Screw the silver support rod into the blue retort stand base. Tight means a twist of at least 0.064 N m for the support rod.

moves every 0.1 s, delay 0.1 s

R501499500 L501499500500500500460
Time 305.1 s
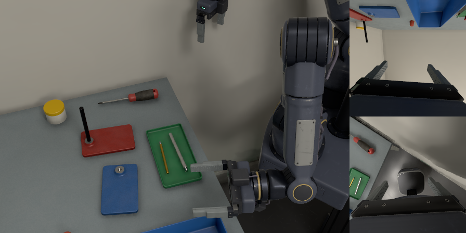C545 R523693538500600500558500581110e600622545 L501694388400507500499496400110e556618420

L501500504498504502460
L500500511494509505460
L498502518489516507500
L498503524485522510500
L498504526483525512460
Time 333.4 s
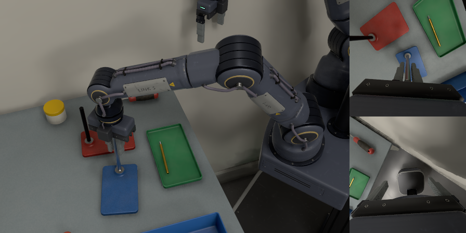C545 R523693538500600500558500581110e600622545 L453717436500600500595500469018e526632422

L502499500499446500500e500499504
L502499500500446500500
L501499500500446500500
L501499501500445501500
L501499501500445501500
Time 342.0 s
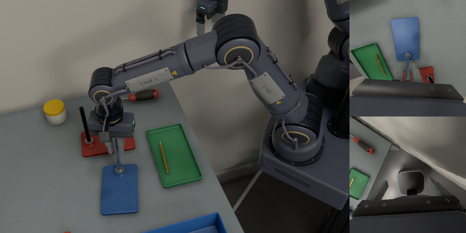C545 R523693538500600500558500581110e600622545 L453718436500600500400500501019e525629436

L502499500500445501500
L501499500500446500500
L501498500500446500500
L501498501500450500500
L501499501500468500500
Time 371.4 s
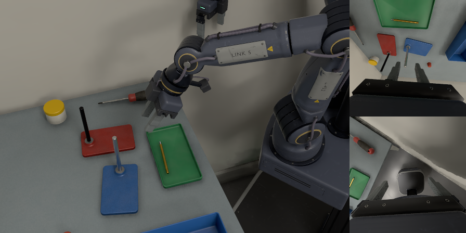C545 R523693538500600500558500581110e600622545 L474692437452588496519506402040e575615425

hold
hold
hold
hold
hold
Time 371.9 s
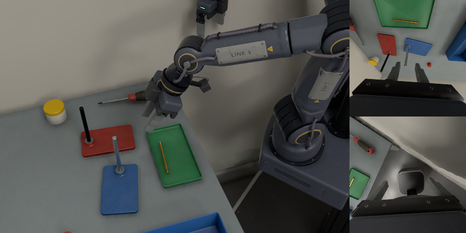C545 R523693538500600500558500581110e600622545 L474692437452588496519506402040e575615425

done
